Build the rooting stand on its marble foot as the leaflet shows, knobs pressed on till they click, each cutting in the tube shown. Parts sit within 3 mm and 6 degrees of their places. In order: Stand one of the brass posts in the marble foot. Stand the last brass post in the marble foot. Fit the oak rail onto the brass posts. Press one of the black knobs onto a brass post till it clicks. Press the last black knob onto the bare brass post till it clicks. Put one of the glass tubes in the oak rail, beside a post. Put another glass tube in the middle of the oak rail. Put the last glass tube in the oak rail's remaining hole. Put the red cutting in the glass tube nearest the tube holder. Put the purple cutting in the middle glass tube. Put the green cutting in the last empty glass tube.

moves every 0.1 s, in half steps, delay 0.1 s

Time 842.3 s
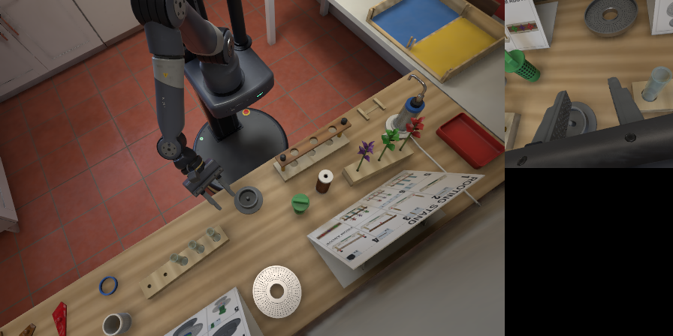C566 R457711312554565447429501429046e437606393

R421502428493522497500
R421502428493522497500
R421500428493522497500
R421500428493522497500
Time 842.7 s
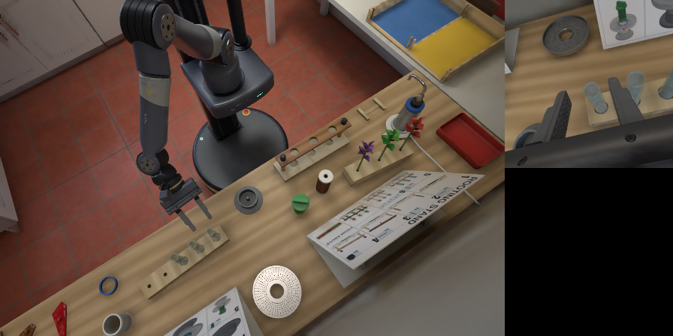C566 R440712296547561436419500442046e430613386

R424500431493520497500
R430502438495520497500
R447500453495516497500
R467498471496510498500
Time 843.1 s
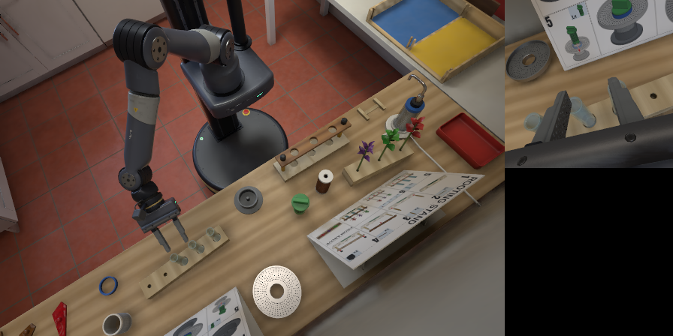C566 R424712281538557427411500454046e424621381

R484498488
hold
hold
hold
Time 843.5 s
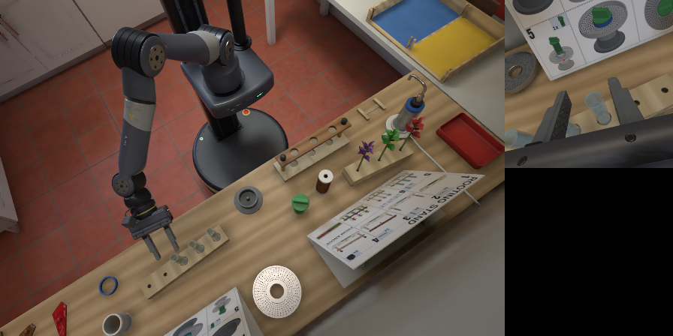C566 R420712278536556425410501457046e423622380

hold
hold
R504498502
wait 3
R501510498
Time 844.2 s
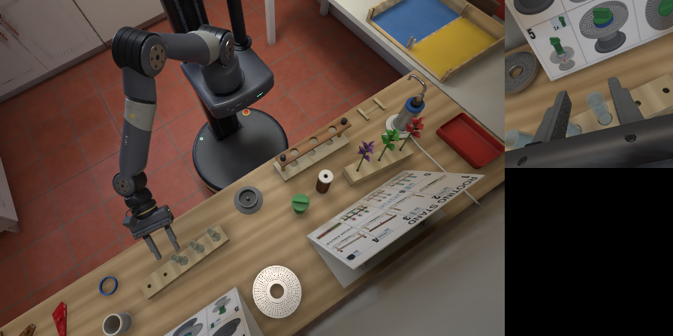C566 R421712278536556425410501457046e424622380

R504524495
R506536492
R507540490
R506536492
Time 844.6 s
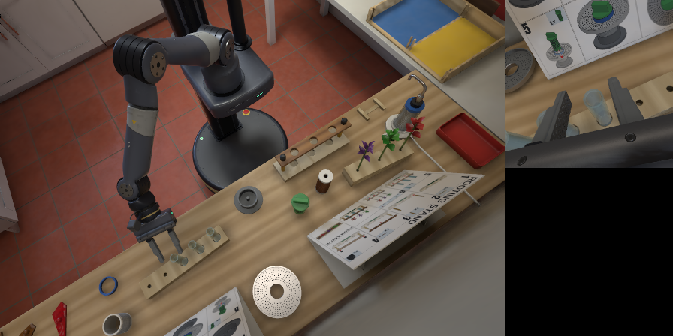C566 R422720276536556426410500457046e423626376

R505524494
R502512496
R500502500
hold
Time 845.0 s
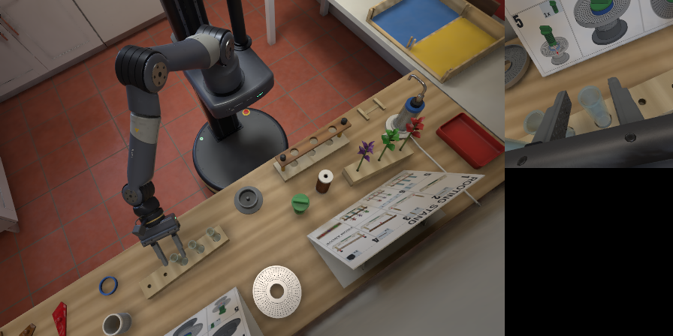C566 R422723275536556425410500457046e423629374

R501498503501500498475
hold
hold
hold
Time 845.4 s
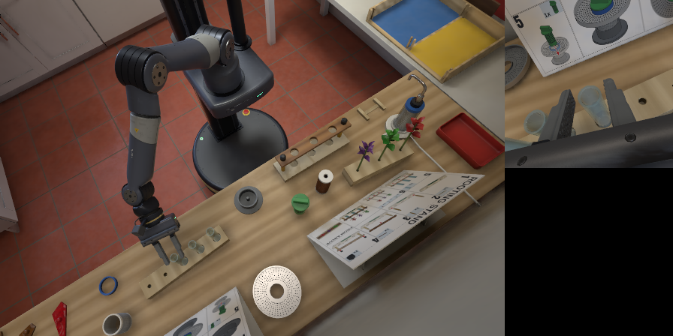C566 R422723275537556426410501457027e423629374

hold
hold
R501496503
R501480503500500500495
R501458503
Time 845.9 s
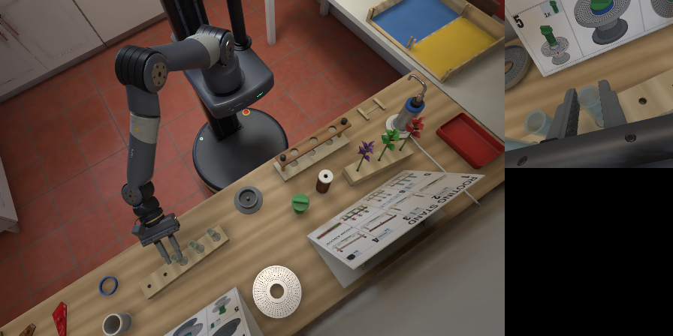C566 R422722275537556426410502457025e423628375

R500438513
R500428529499498502500
R498428556497496501500
R501438582500494500500
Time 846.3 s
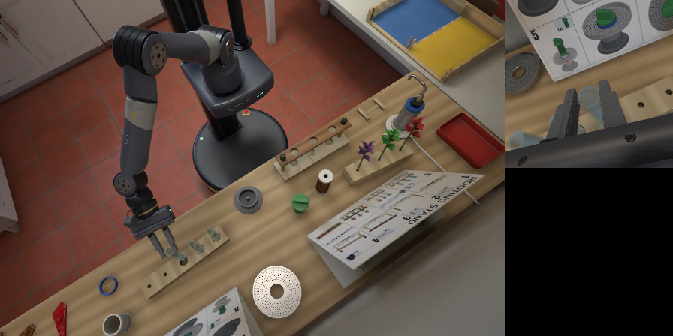C566 R422708282537556426410500456025e425617384

R515446595501490498500
R534450598500486500500
R551456593500482500500
R565460586500480500500
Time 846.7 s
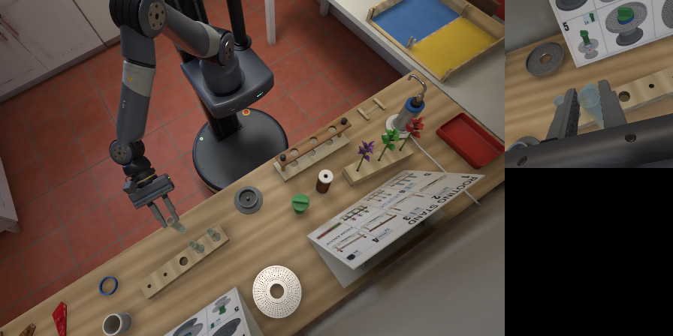C566 R428697302544556429415501448025e429605399

R577464581500478500500
R583468577500478500500
R589472573500478500500
R591476569500476500500
